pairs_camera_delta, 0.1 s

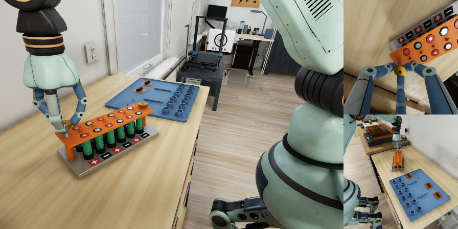R -233 17 420, -6 87 49, 97 16 -16, 22, tips 0 -19 147, 15 9 146, -18 10 147. Base. Camera 353, 6 -87 -49

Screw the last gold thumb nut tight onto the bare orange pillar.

position x=-2 y=+5 z=+3 grip=-15 thumb thumb_x=+0 thumb_y=+8 thumb_z=-3 index index_x=-10 index_y=-6 index_z=-5 middle middle_x=+11 middle_y=-7 middle_z=-6
